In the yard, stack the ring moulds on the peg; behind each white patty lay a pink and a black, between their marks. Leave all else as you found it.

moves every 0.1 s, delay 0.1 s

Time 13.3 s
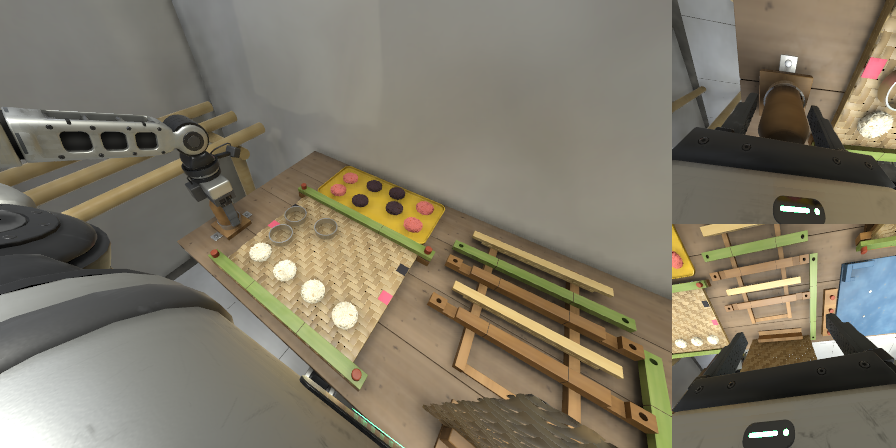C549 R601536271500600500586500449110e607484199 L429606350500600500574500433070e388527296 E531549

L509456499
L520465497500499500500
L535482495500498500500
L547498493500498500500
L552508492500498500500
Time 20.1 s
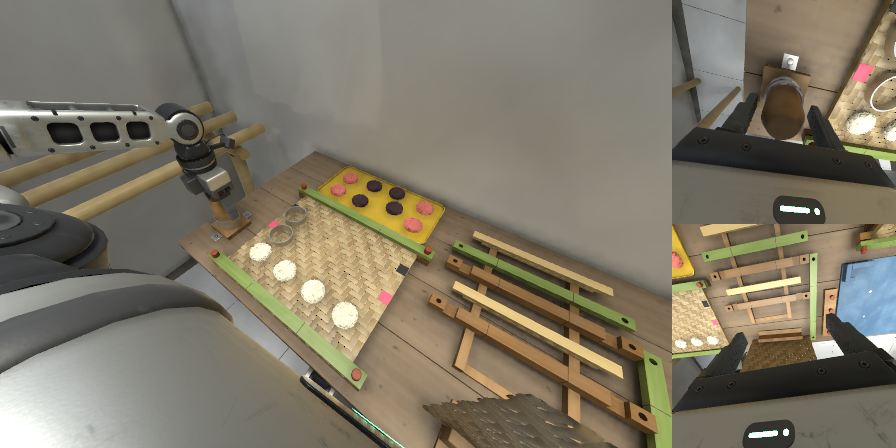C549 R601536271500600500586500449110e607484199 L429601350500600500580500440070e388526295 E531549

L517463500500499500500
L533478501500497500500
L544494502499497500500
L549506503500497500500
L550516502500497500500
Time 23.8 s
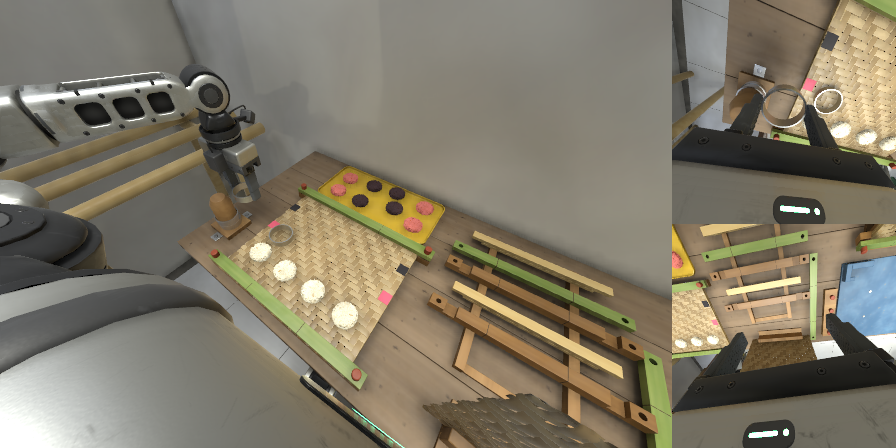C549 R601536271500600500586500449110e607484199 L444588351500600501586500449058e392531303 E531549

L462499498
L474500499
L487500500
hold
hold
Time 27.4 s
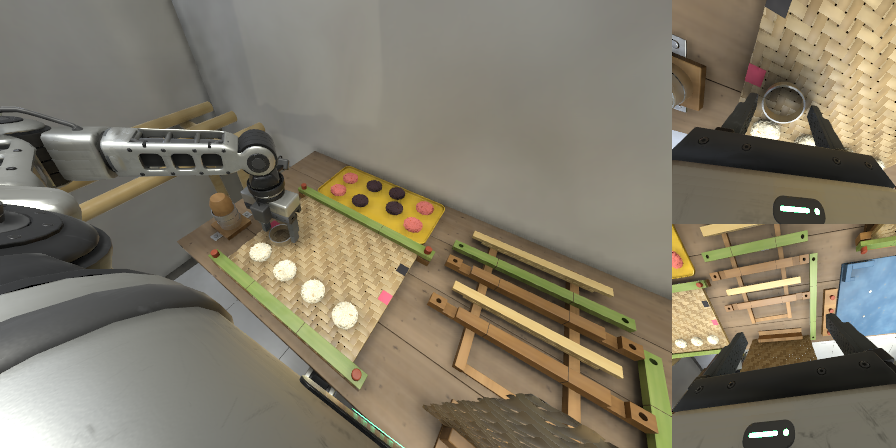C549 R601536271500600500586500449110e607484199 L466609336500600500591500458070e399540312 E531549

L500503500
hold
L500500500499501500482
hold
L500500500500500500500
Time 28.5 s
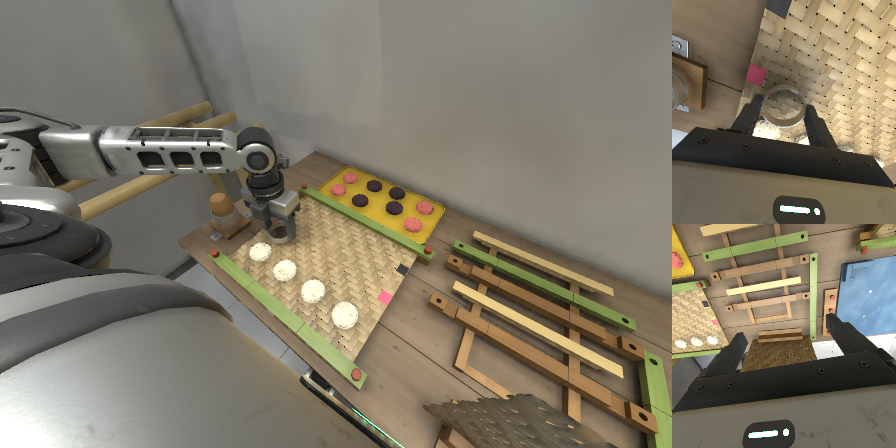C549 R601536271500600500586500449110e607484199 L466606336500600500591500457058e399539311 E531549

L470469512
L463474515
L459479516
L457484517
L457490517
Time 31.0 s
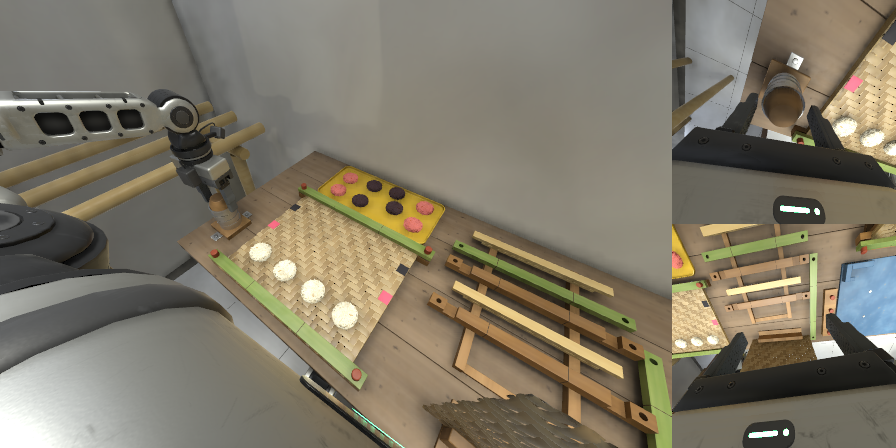C549 R601536271500600500586500449110e607484199 L429596350500600499591500457070e387525294 E531549

L521472510501500500486
L535485517501500499500
L545499521501500499500
L549508523
L549511523502499500500
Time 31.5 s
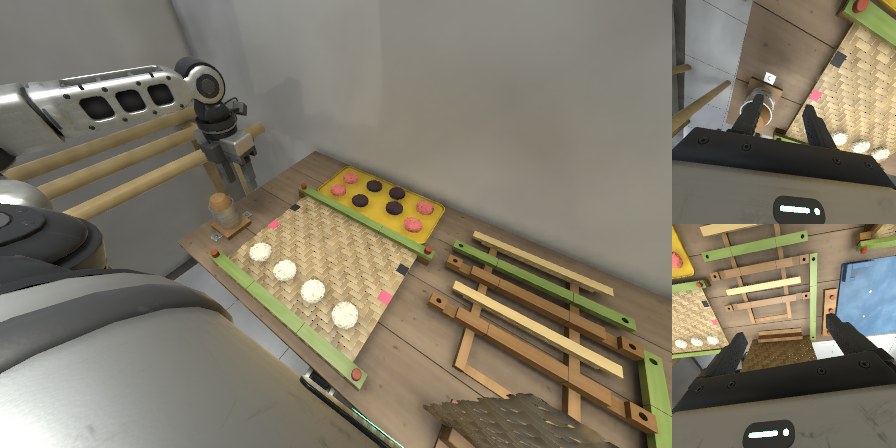C549 R601536271500600500586500449110e607484199 L446588359501600501590499457056e393531304 E531549

L548512523502500499500e535520533
L547513523502500499500e537516530
L547514523502500499500
L548515523502500499500
L548515522
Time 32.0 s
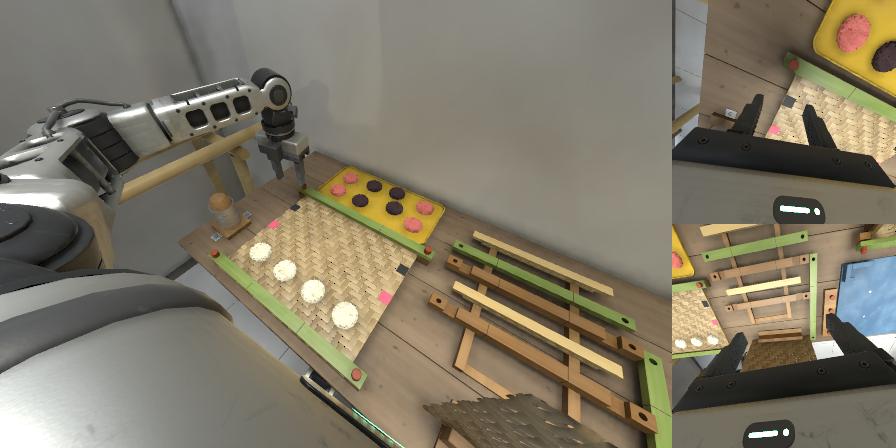C549 R601536271500600500586500449110e607484199 L472595371502600503591500458056e413543323 E531549

L547514522502500499500
L546514523
L544513521502500500500
L535510517
L523507511502500499500
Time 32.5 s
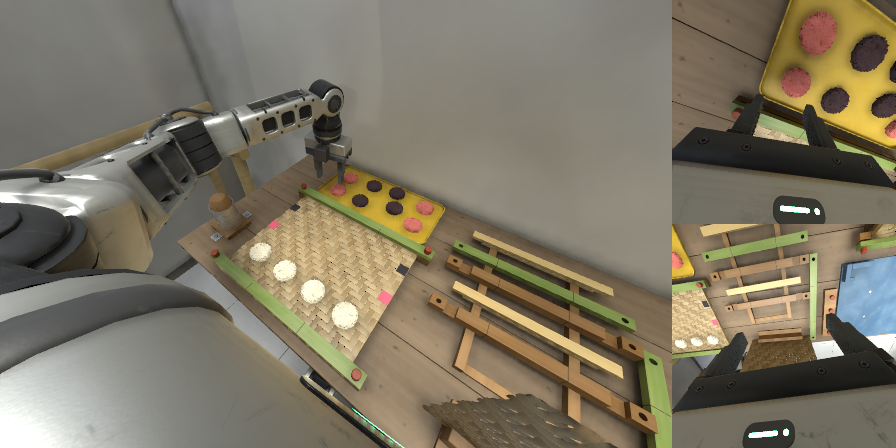C549 R601536271500600500586500449110e607484199 L497602383502600505591500458056e439549332 E531549

L510504506
hold
L500500501
hold
L500501500
L500509500
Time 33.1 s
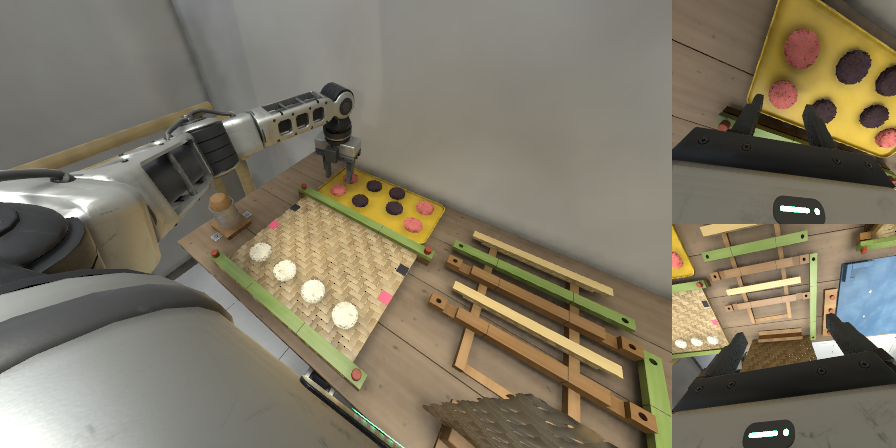C549 R601536271500600500586500449110e607484199 L501604386503600507591500458056e446550333 E531549

L500517500
L500521500
L500520500500500500497e502504499
L500516500
L500511501
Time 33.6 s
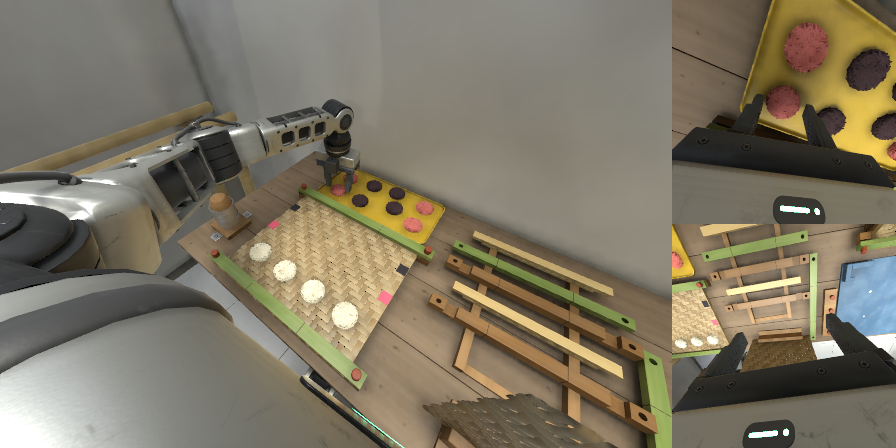C549 R601536271500600500586500449110e607484199 L501613386503600507591500458053e447553332 E531549

L500507500500500500497
hold
hold
L500500500500500500497
hold
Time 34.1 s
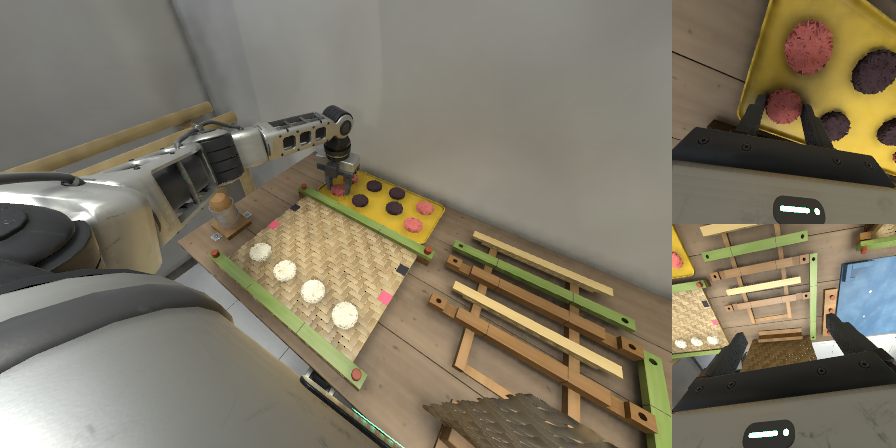C549 R601536271500600500586500449110e607484199 L501615386503600507591500458048e448554332 E531549

L500498500
L500488500
L499476498500500500497
L492471489500500500496
L483472478500500500508
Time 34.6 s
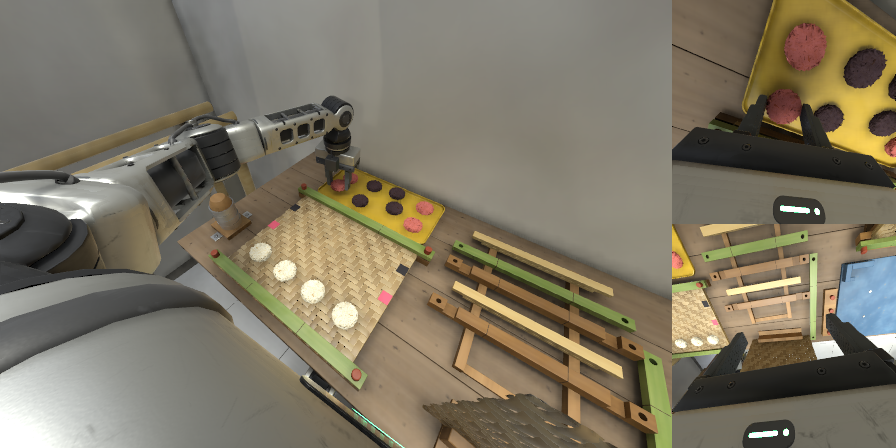C549 R601536271500600500586500449110e607484199 L501609385503600507591500458046e446552333 E531549

L474483467
L470495460
L468500457
L468500457
L468501457e457486480
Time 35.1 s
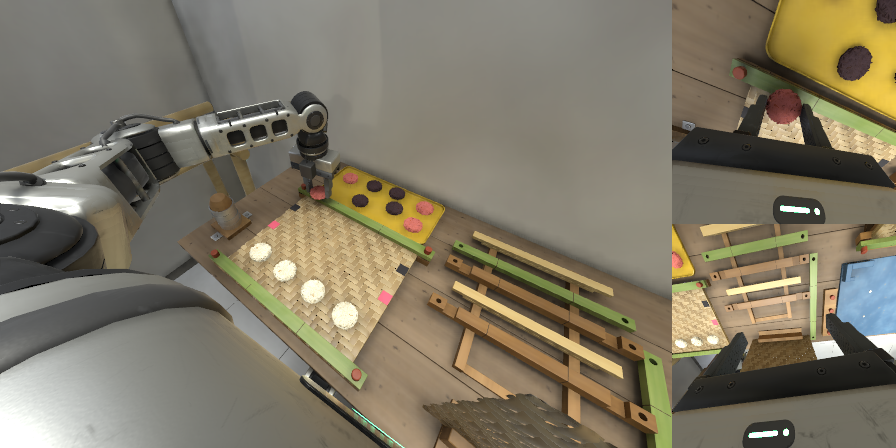C549 R601536271500600500586500449110e607484199 L486602365503600508591500458047e424549327 E531549

L468501457e458484477
L468501457e462484475
L470502460
L479507472
L488512484
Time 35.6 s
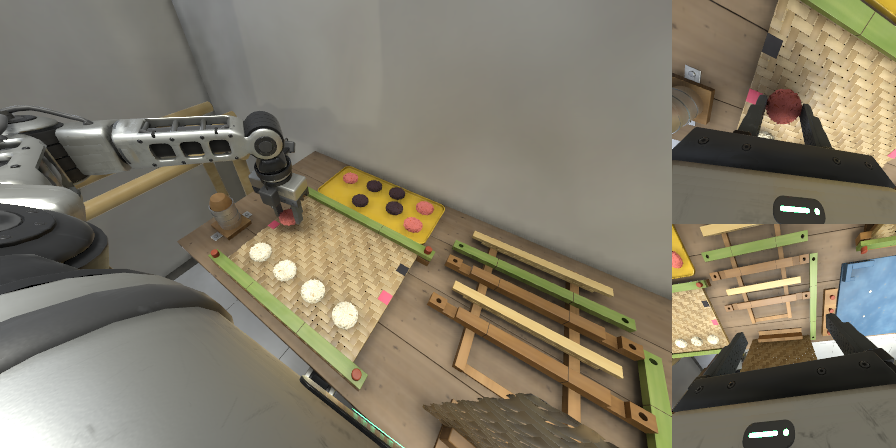C549 R601536271500600500586500449110e607484199 L470603343503600508591500458047e402541314 E531549

L495510494
hold
L500500500
hold
L500501500
L500506500
L500511500
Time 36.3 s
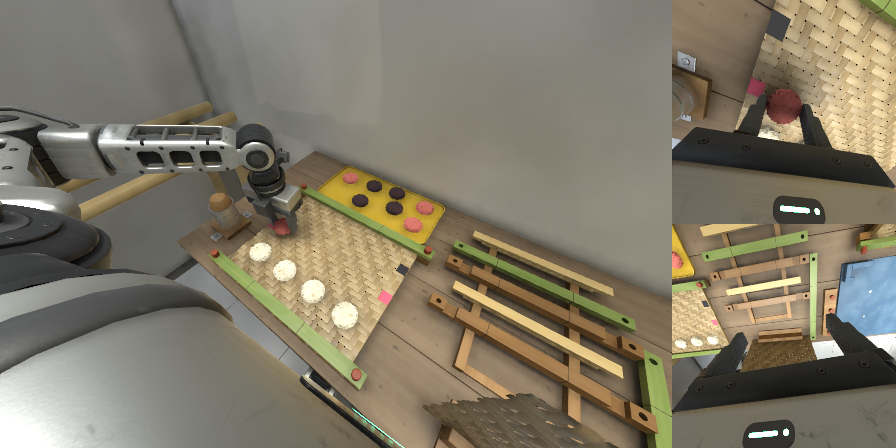C549 R601536271500600500586500449110e607484199 L468606340503600507591500458047e399540311 E531549

L500511500
L500508500500500500510
L500504500
hold
hold
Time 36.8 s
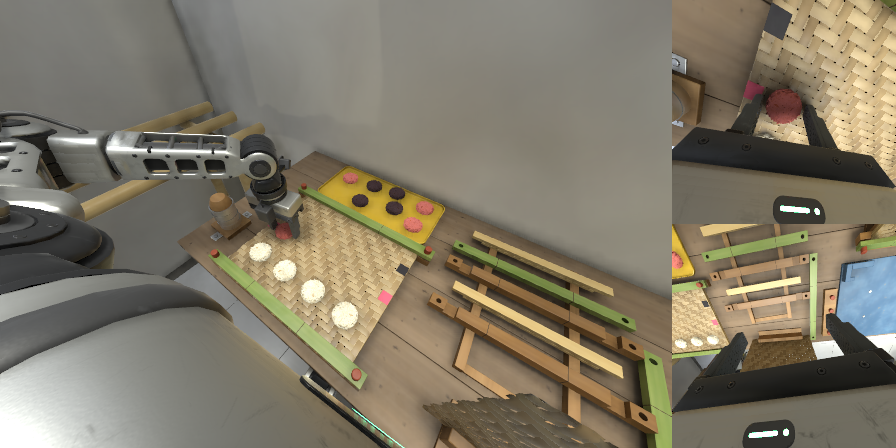C549 R601536271500600500586500449110e607484199 L468611340503600507591500458057e400541312 E531549

L501498500
L501489500
L503479504
L513480518502500499500
L524487533504500498500
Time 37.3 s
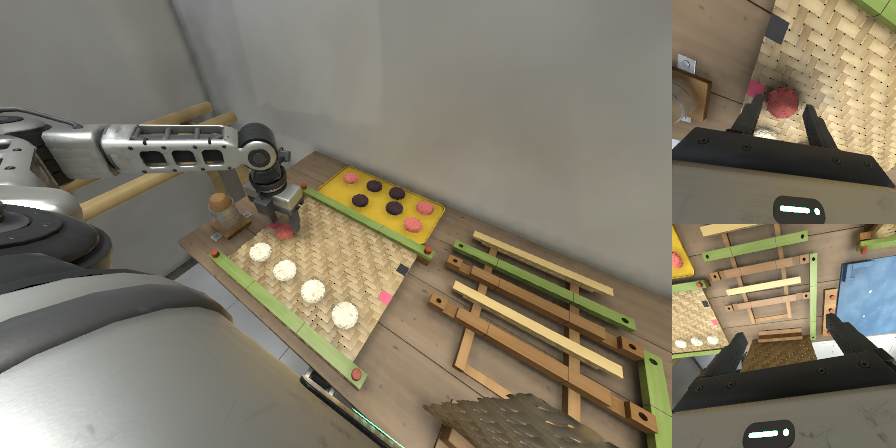C549 R601536271500600500586500449110e607484199 L469605342503600507591500458057e400540312 E531549

L530495541505500497500
L532499543506500497500
L532501543506500498500e532511520
L532500544506500497500
L532500544507500497500
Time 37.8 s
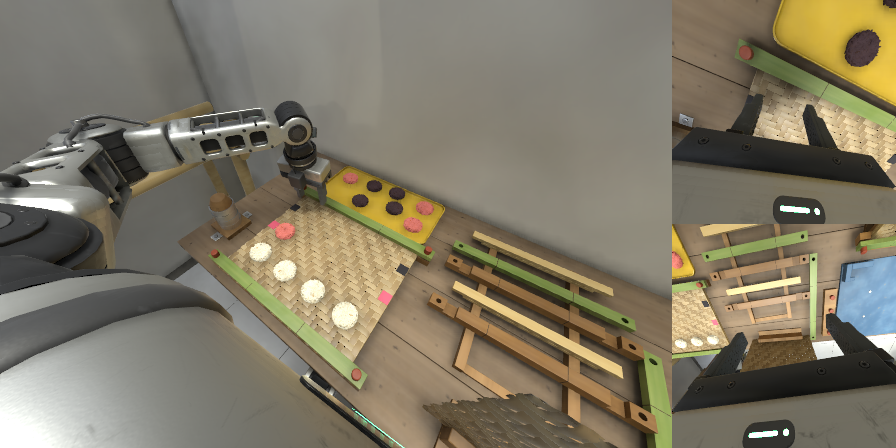C549 R601536271500600500586500449110e607484199 L485603365508598517591500458057e414547323 E531549

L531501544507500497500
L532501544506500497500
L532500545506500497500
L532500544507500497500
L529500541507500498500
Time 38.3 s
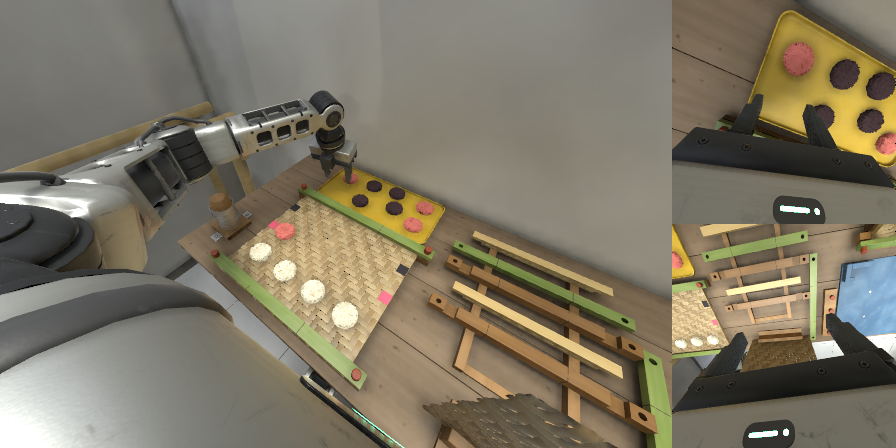C549 R601536271500600500586500449110e607484199 L503603389513595527591499458057e435552331 E531549

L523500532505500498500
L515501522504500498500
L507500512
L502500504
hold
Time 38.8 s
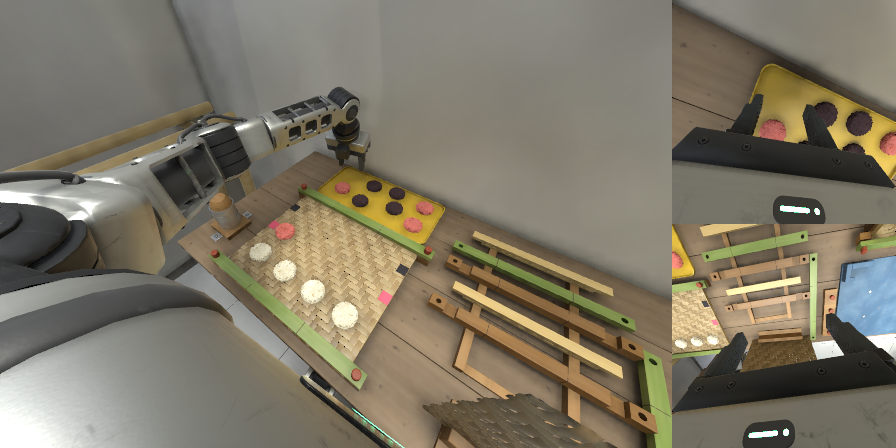C549 R601536271500600500586500449110e607484199 L512603401516593533591500458057e451552333 E531549

hold
hold
L494501490495500503500
L489502479490500505500e494495501
L485501473487500506500
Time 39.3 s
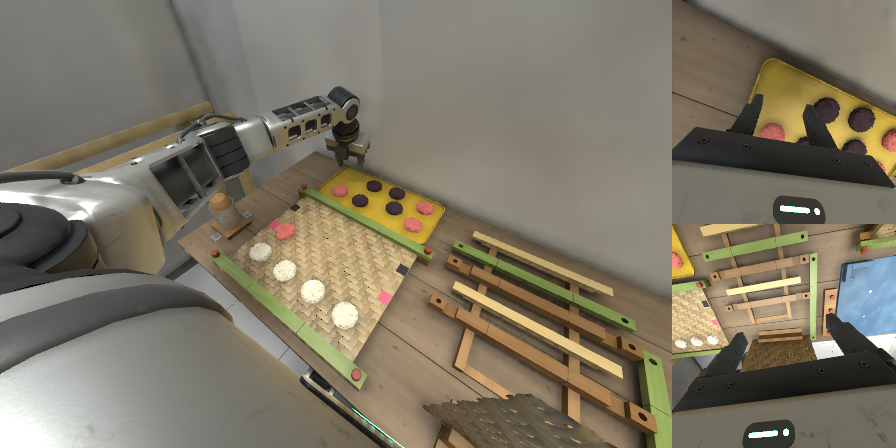C549 R601536271500600500586500449110e607484199 L510603398513595528591500458057e450552333 E531549

L484501471486500506500
L485501474488500506500
L489501479490500505500
L494500488494500503500
L498500496
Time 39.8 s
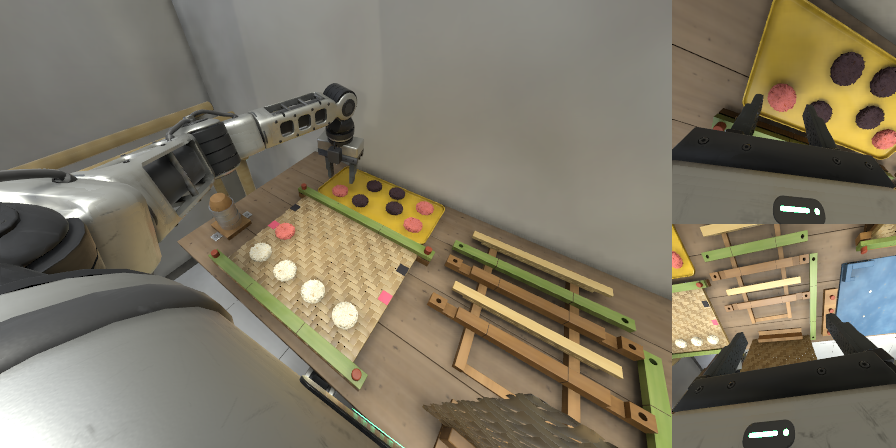C549 R601536271500600500586500449110e607484199 L503604385504600508591500458057e447550333 E531549

hold
hold
L500509501
L500518501
L500522500
L500520500499500500497
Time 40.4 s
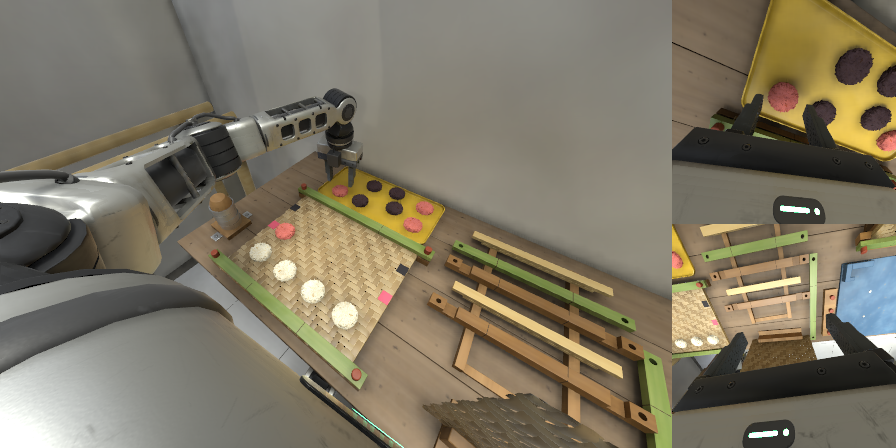C549 R601536271500600500586500449110e607484199 L503608385503600507591500458057e447552333 E531549

L500516500499500500496
L500512500500500500497
L500507500
hold
hold
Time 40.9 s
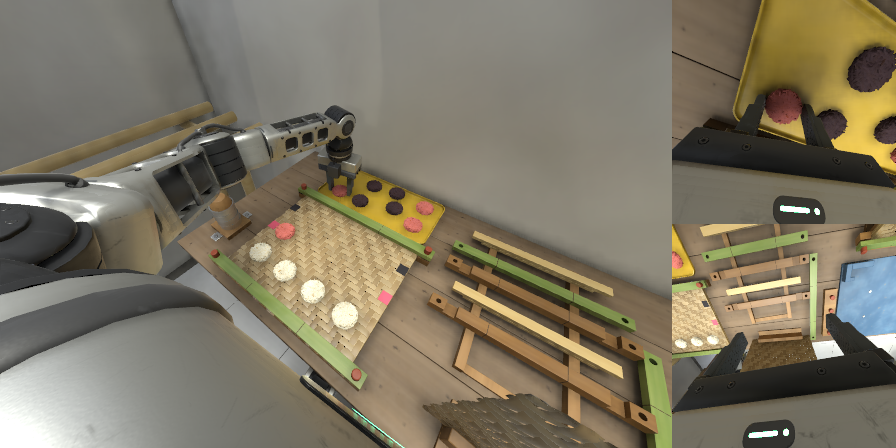C549 R601536271500600500586500449110e607484199 L503616385503600506591500458050e449555332 E531549

L500499500500500500497
L500499500500500500496
hold
L500500500
L500500500500500500497
L500500500500500500496
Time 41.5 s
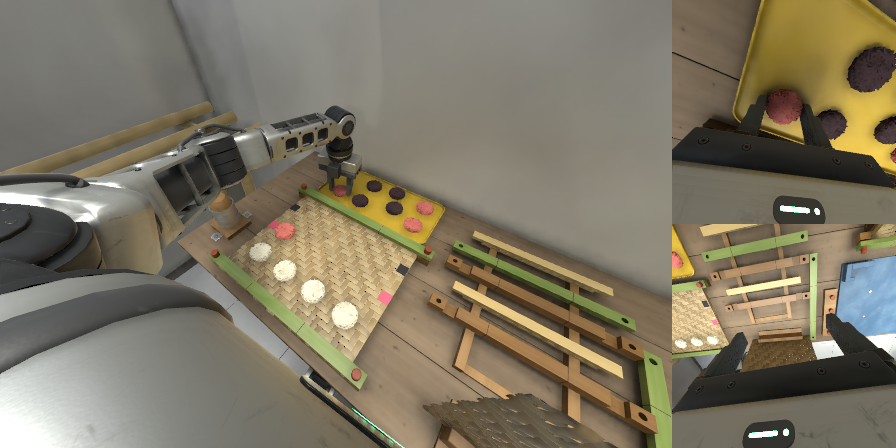C549 R601536271500600500586500449110e607484199 L503615385503600506591500458047e449555332 E531549

L500498500500500500508
L500488500
L499476498
L495470485
L490473470e468491498
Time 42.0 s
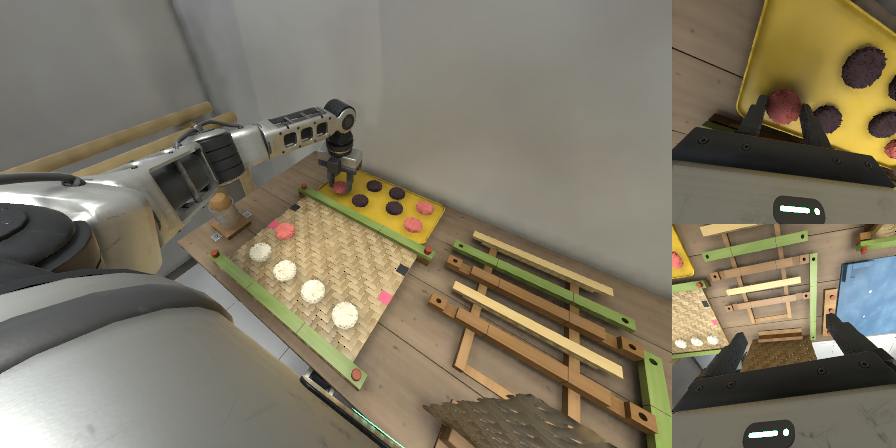C549 R601536271500600500586500449110e607484199 L503610385503600507591500458046e447553332 E531549

L485484458e461494494
L482495451
L482501447
L482501447
L482501447
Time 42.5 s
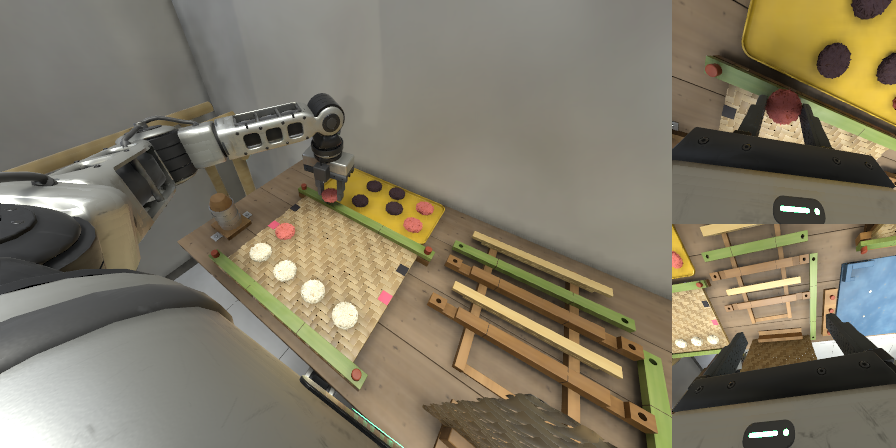C549 R601536271500600500586500449110e607484199 L495603362503600507591500458046e428551328 E531549

L482501447
L482501447
L483502451
L488507464
L493512479
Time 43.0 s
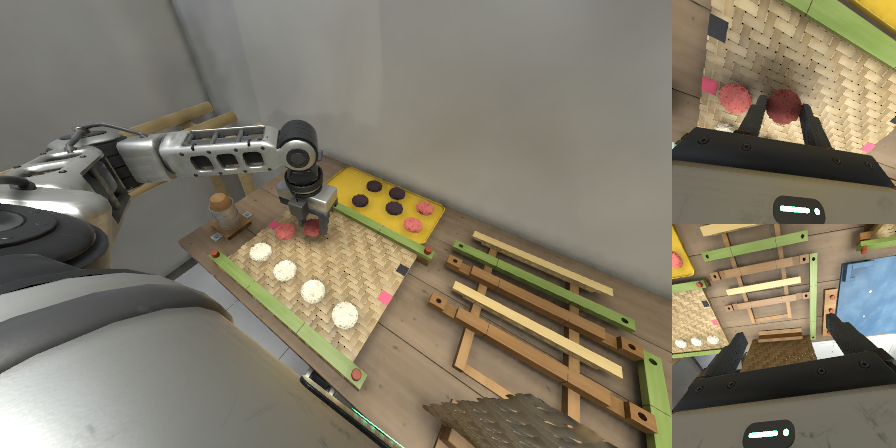C549 R601536271500600500586500449110e607484199 L486603334503600507591500458046e412549321 E531549

L497510491
hold
hold
hold
L500506500
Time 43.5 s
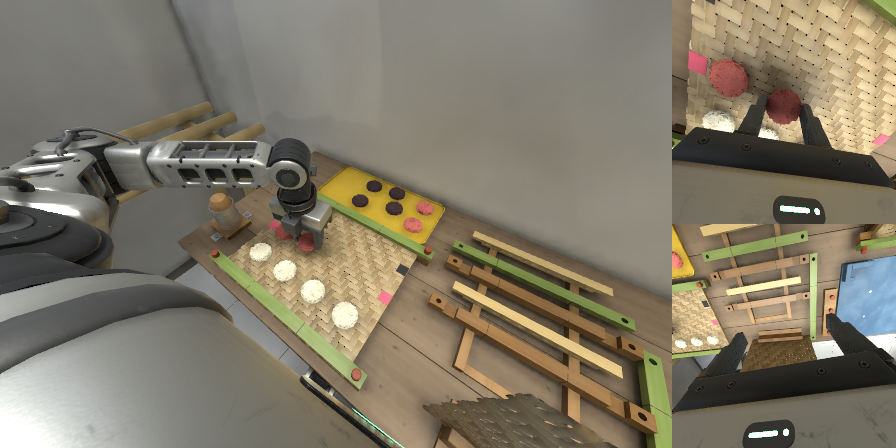C549 R601536271500600500586500449110e607484199 L484606328503600506591500458046e410549319 E531549

L500512500
L500512500e502500501
L501508500500500500510
L500503500
L500499500
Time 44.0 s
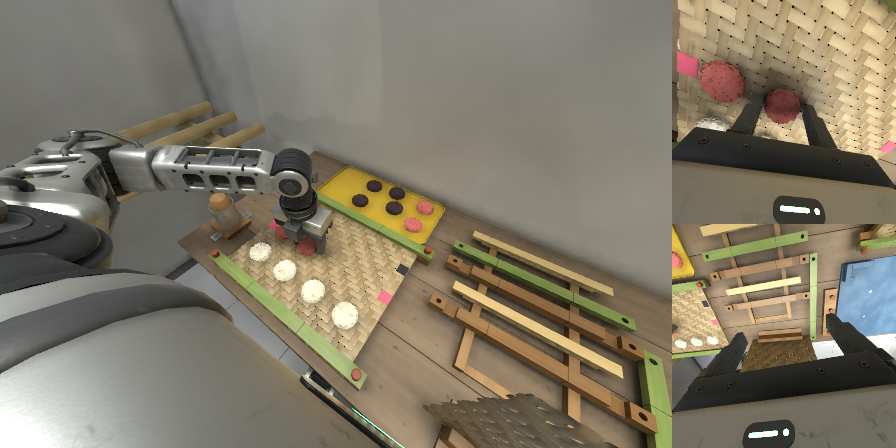C549 R601536271500600500586500449110e607484199 L484611329503600506591500458056e411550319 E531549

L501489500
L505480501
L519481506500501501500
L536487511499502501500
L546494515499502501500
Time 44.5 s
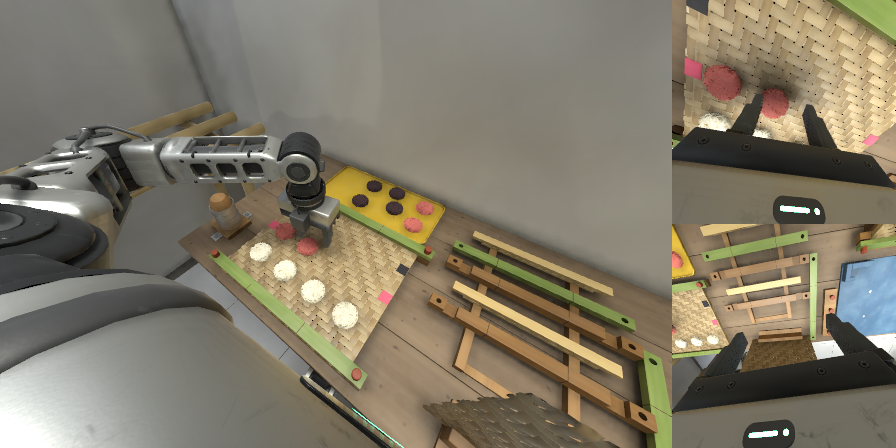C549 R601536271500600500586500449110e607484199 L490604330502600506590500457056e414550322 E531549

L549499515499502500500
L549501514499502500500
L548501515499502501500
L549501515499502501500
L549501515499502500500
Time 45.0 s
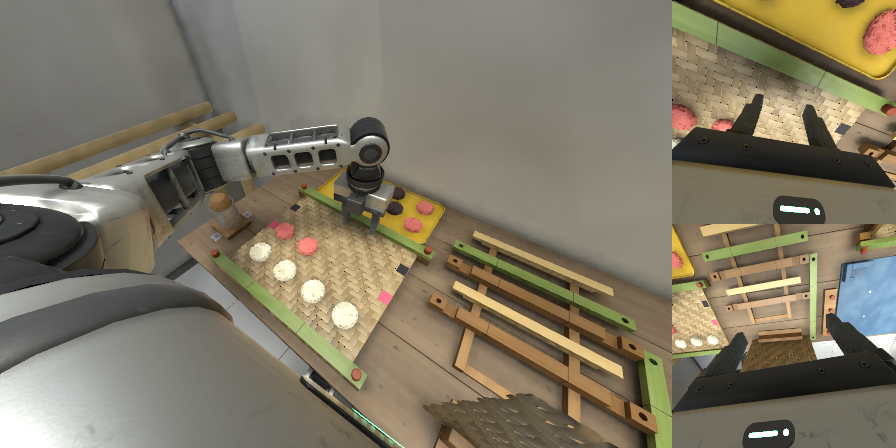C549 R601536271500600500586500449110e607484199 L516603339501600503589501454056e441556331 E531549

L549502515499502500500
L548501515499502500500
L548501515500502500500
L545501514500502500500
L535501511500502500500
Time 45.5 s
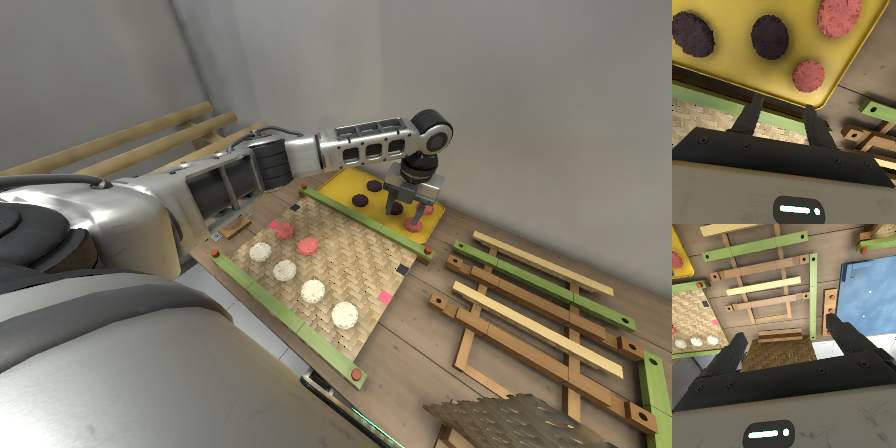C549 R601536271500600500586500449110e607484199 L543604347500600501587501450056e470555330 E531549

L523501508
L511501505
hold
L500500501500500500500
hold
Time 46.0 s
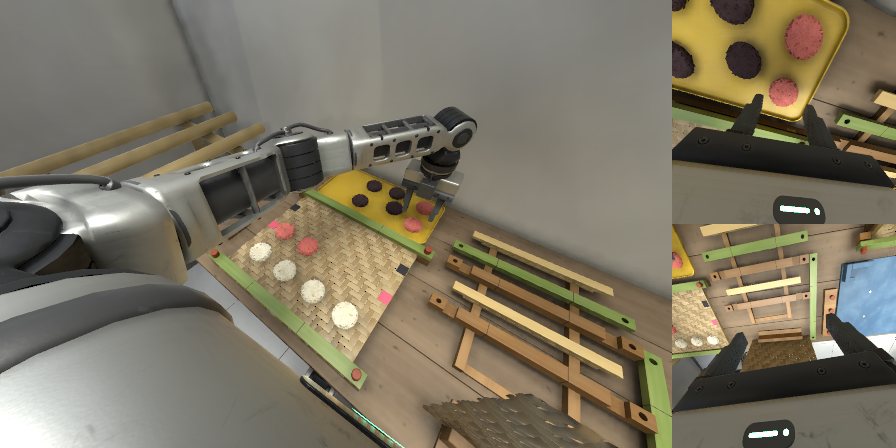C549 R601536271500600500586500449110e607484199 L551604350500600501586501449056e483552327 E531549

hold
L501509500500504499500
L501518500500507499500
L500521500499507500500e501505498
L500519500500505500497
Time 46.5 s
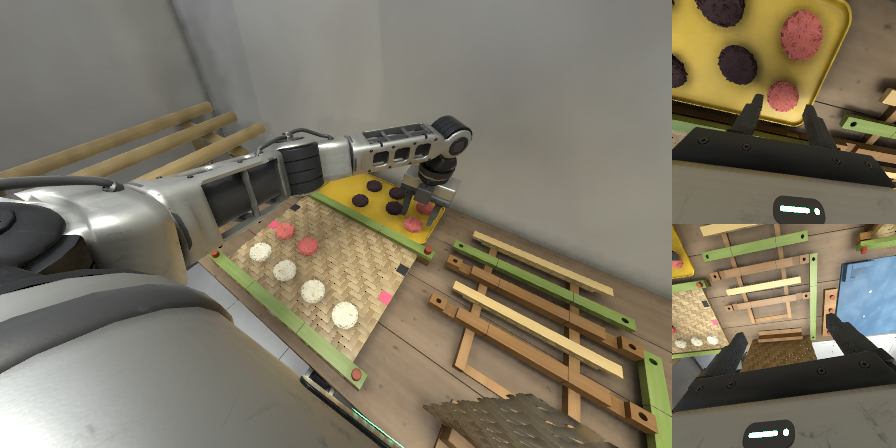C549 R601536271500600500586500449110e607484199 L552609350500600500582500443056e483554326 E531549

L500516500500503500496
L500513500500501500497
L500507500
hold
hold
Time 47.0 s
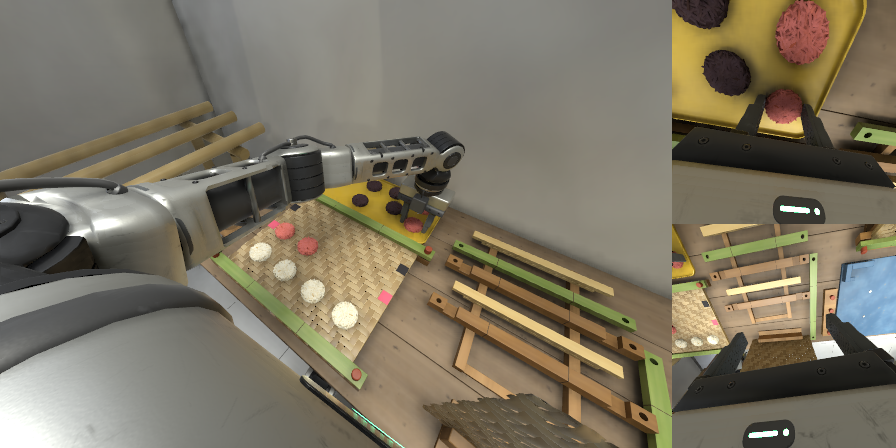C549 R601536271500600500586500449110e607484199 L551615350500600500580500440050e484556325 E531549

L500500500500500500497
L500500500500500500496
hold
hold
L500493500
L500480500500500500497
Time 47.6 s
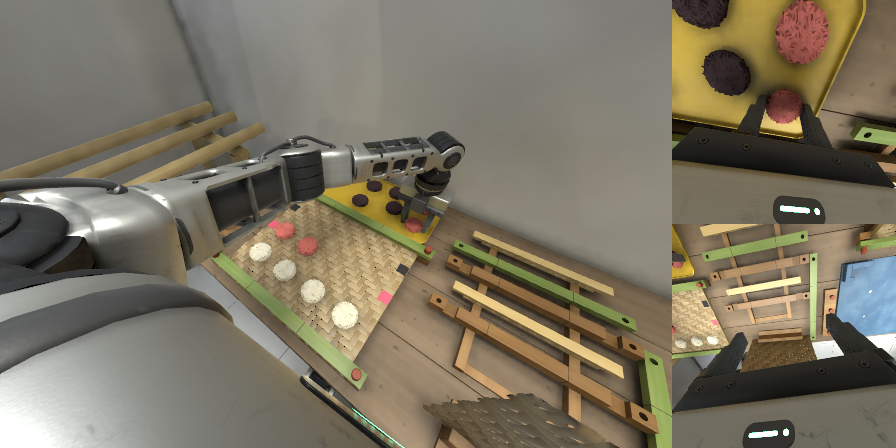C549 R601536271500600500586500449110e607484199 L551615350500600500580500440047e484556325 E531549

L493471495500500500496
L479471487500500500508
L465479479
L456491473e451505511
L453499470
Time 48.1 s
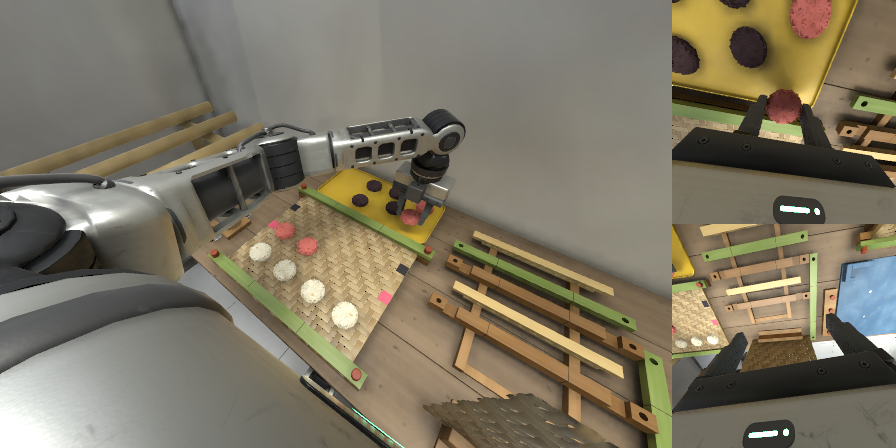C549 R601536271500600500586500449110e607484199 L543603345501600501580500440046e472554330 E531549

L452501469
L452501469
L451501469
L451501469
L453501469
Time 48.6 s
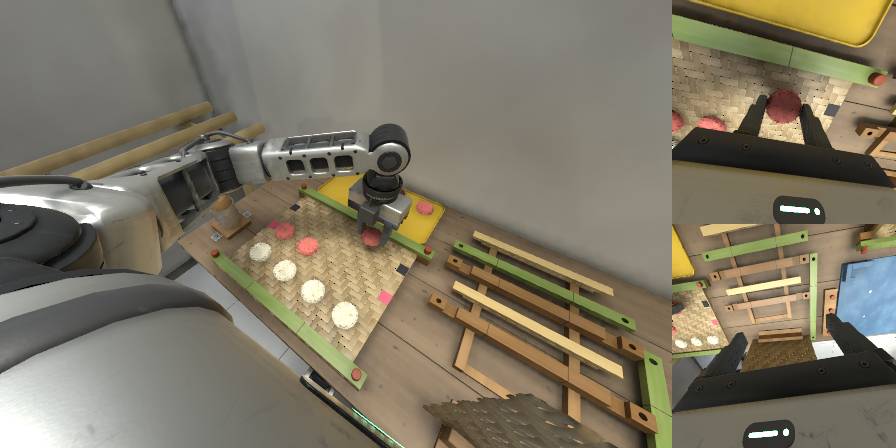C549 R601536271500600500586500449110e607484199 L517603328501600501580500440047e446557331 E531549

L461504474
L475511483
L487512492
hold
L499501499
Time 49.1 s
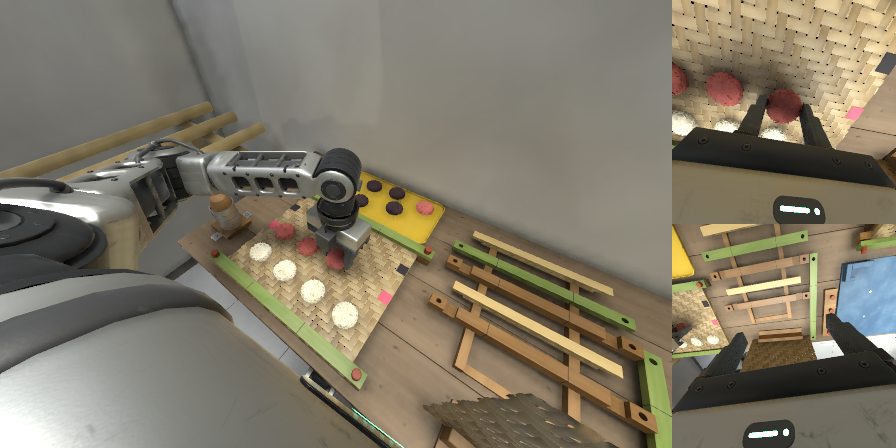C549 R601536271500600500586500449110e607484199 L500606316500600500580500440047e429558326 E531549

hold
hold
L500507501
L500513501
L500512500e498501499
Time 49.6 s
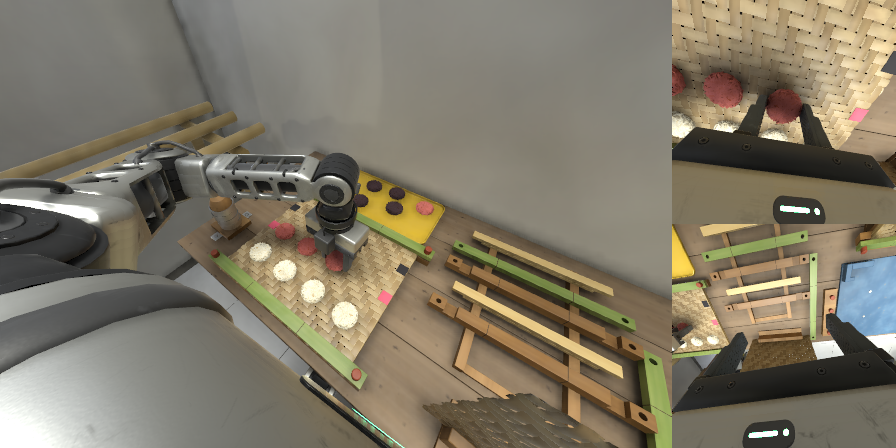C549 R601536271500600500586500449110e607484199 L500608316500600500580500440047e429558326 E531549

L500508500500500500510
hold
hold
hold
L500498500
L501488500
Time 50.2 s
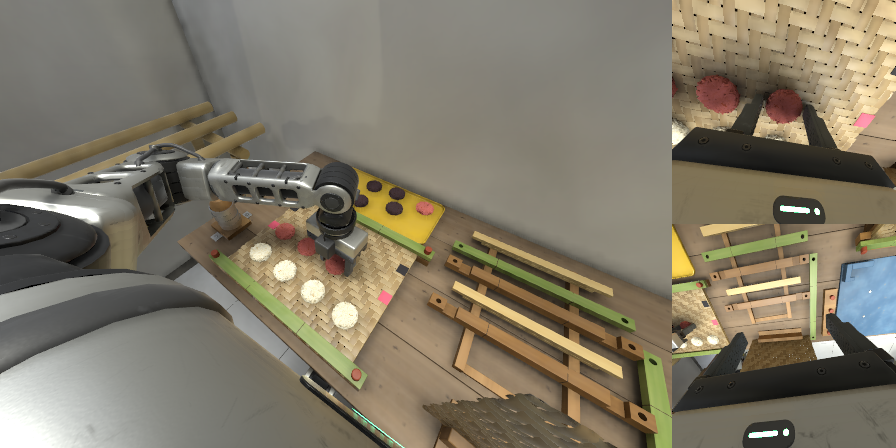C549 R601536271500600500586500449110e607484199 L500611316500600500580500440057e428559326 E531549

L505478504500500499500
L520480516503501498500
L536488527505501496500
L544495533506502495500
L545499535506502495500
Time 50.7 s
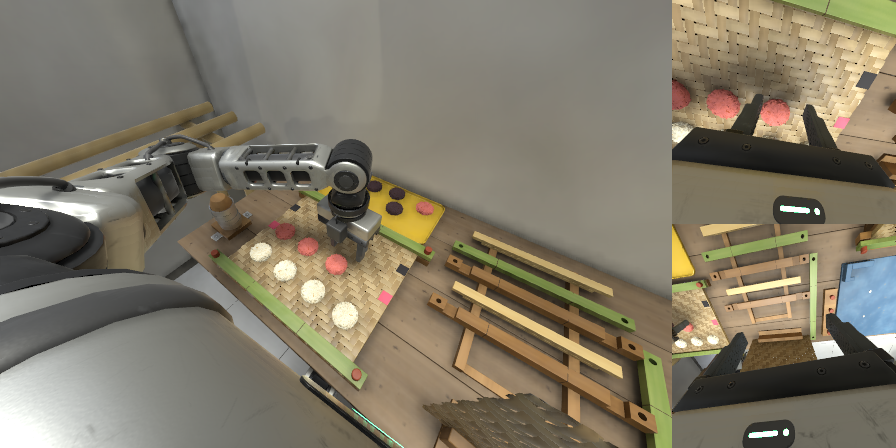C549 R601536271500600500586500449110e607484199 L508603323503600504580499440057e435557329 E531549

L545500536506502495500
L546500536506502495500e535496505
L546501536507502495500
L546501536507502494500
L546501536506502494500
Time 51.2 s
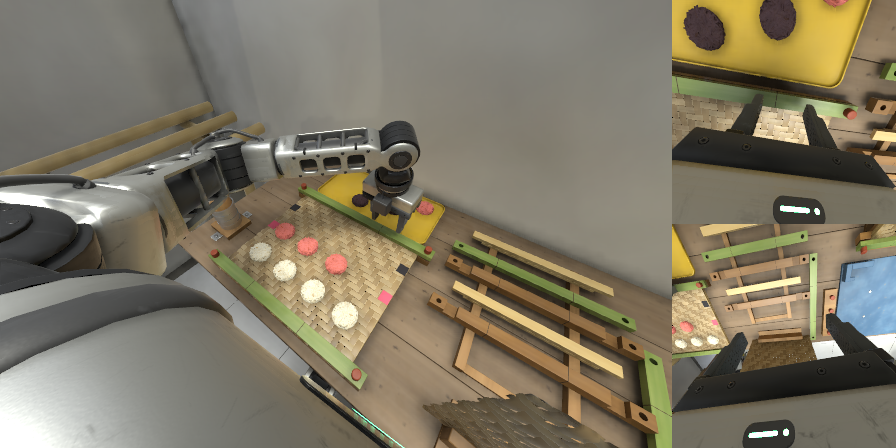C549 R601536271500600500586500449110e607484199 L533603343512598514577500437057e455556332 E531549

L546500536506502495500
L546500535507502495500
L544500534507502494500
L534500526505502495500
L523500518504501497500
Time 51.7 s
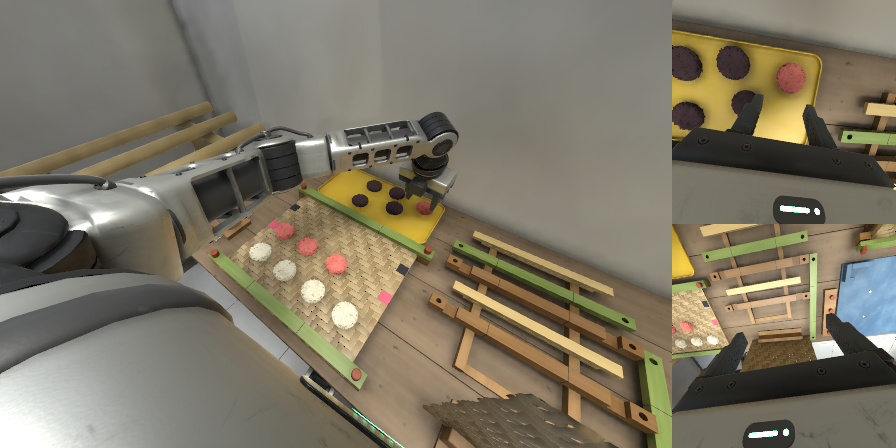C549 R601536271500600500586500449110e607484199 L558603362522595524575499434057e476554329 E531549

L512500510
hold
L500500501
hold
hold
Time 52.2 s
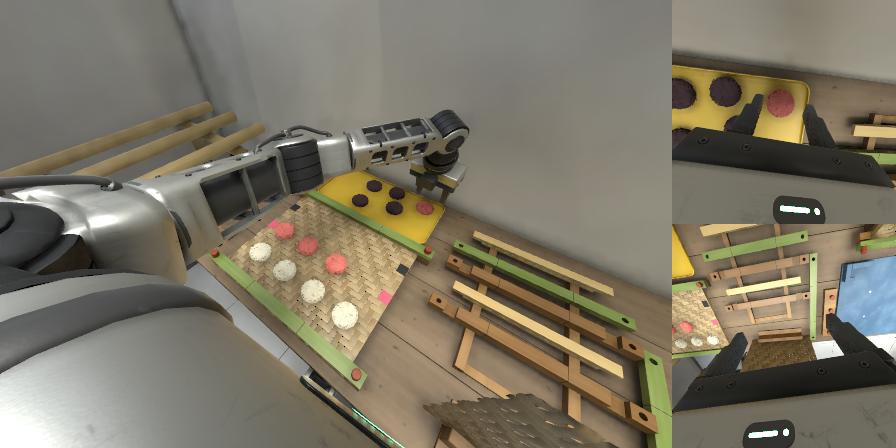C549 R601536271500600500586500449110e607484199 L564603367524593527574500433057e483553327 E531549

hold
L500509500
L500518500
L500521499
L500519499501500500497e500505498
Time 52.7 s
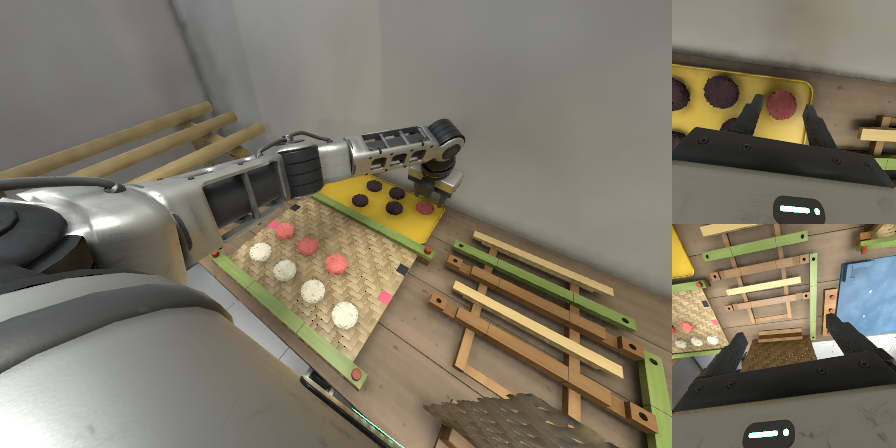C549 R601536271500600500586500449110e607484199 L564608367524593527574500433057e483555326 E531549

L500516500
L500512500500500500497
L500507499
hold
L500500500
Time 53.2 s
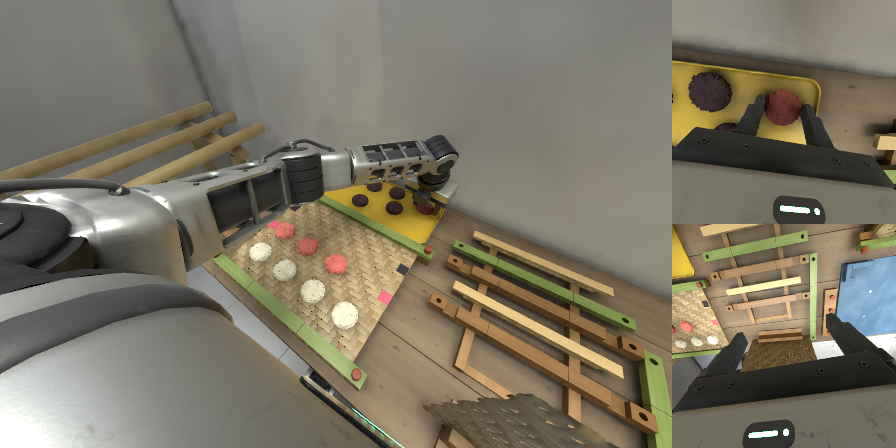C549 R601536271500600500586500449110e607484199 L564614367524593528574500433051e484557325 E531549

L500500500500500500497
L500500500500500500496
hold
hold
L500498500500500500497
L500489500500500500496
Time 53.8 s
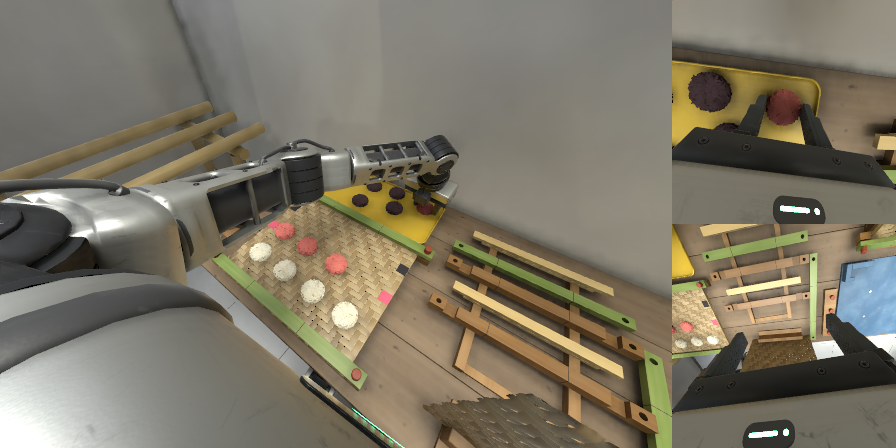C549 R601536271500600500586500449110e607484199 L564614366524593528574500433047e484557325 E531549

L499478499500500499508
L492471490500499500500
L484471480500498500500
L476482469500497500500
L469495462499496500500
